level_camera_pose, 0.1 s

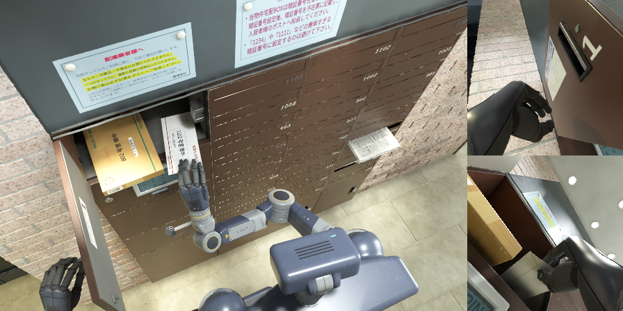R -125 1039 562, -16 -17 97, -14 -97 -20, 0, tips 16 42 123, 22 52 126, 9 52 125, -13 47 122, -28 49 109. L -365 1017 262, 20 24 95, 16 95 -27, 11, tips 15 -34 124, 21 -60 125, 4 -60 125, -12 -61 122, -28 -63 109. Camera 2338, 1 87 50, 100 -2 0
R469760390484483597486403480000t500500500i500500500m500500500r500500500l500500500 L409754316520524595516595473011t500500500i500500500m500500500r500500500l500500500

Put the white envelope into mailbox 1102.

R469760391483482597486403480000t505535479i497477488m496487492 L409754316521524595516595473012
